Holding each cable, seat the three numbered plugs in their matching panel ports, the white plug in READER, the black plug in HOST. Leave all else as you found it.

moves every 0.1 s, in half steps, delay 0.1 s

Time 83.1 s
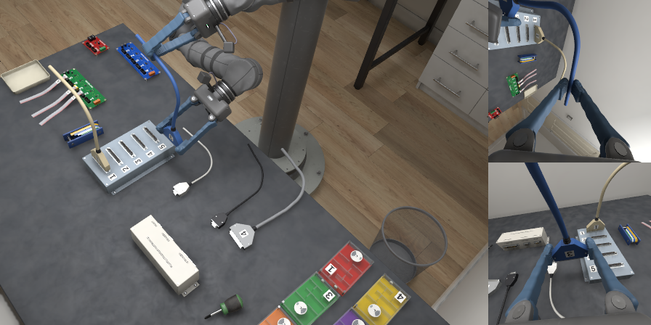C555 R466736431429539442435496576068e471736535 L456683454417542463475413457007e592637486

R389532528 L458502510520504529500
R391530526496502499500 L460502510518504529500
R403528524 L464504509517504525500
R420526521496500499500 L471506508513502522500
R441530514 L479516505510502516500
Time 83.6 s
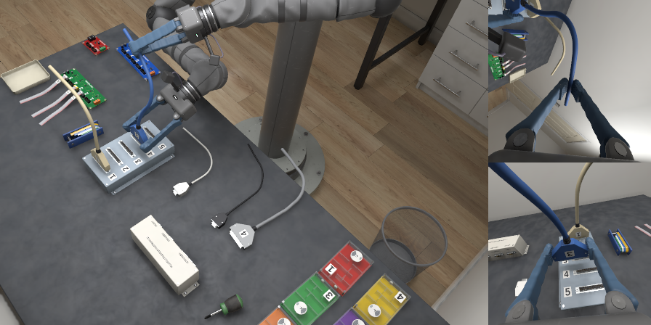C555 R444742436428537442436498577068e453731546 L448684456409530471490417446007e590654483

R456536508 L486526502506500511500
R469540504 L490532501505500509500
R475538502 L491532503505500507500
R484526502 L495522503
hold
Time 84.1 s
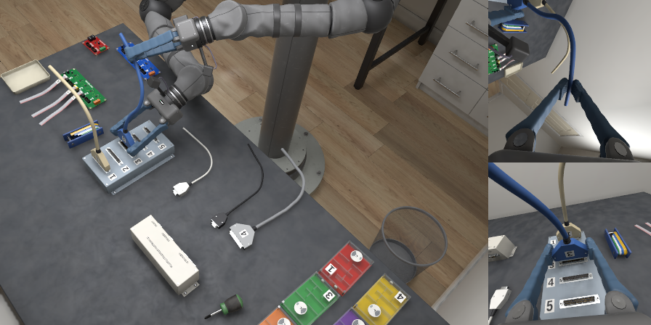C555 R436749438428536441436498577068e447729551 L445689456407524473496419441007e589666483

L500504500
hold
hold
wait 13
R500504500501500496500 L500502500
R500506500499502496500 L500504500
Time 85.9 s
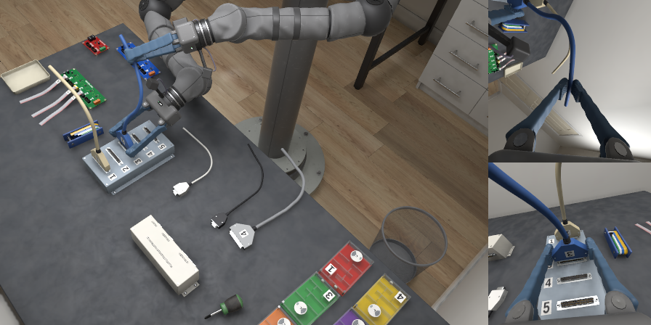C555 R435751438428537441436498577068e447728552 L445690456407524473496419441007e588669483

R500510500499502494500 L500508500
R500510500 L502508500
R498510500 L502510500
R500510500500500498500 L502510500
R500514502502500498500 L500510500
